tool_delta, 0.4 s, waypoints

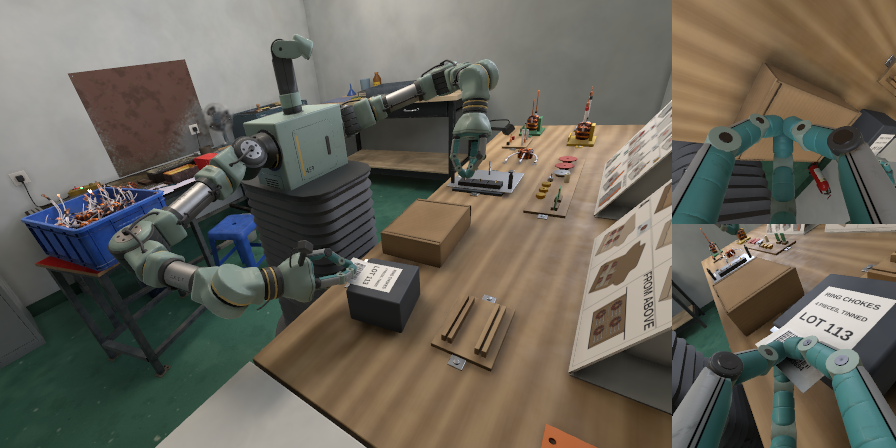R -38 388 546, 85 27 46, 10 77 -62, 0, tips 0 -6 147, 9 2 147, -8 4 148. L 303 320 814, -21 91 -35, 40 -24 -88, 0, tips 0 7 146, 7 -4 147, -6 -4 147. Base. Camera 472, -7 46 89, 99 16 0

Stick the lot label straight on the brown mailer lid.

R503497499500500499504t500514492i483492489m519489487 L500500501500500500501t500497498i496502497m505502497 B500501500
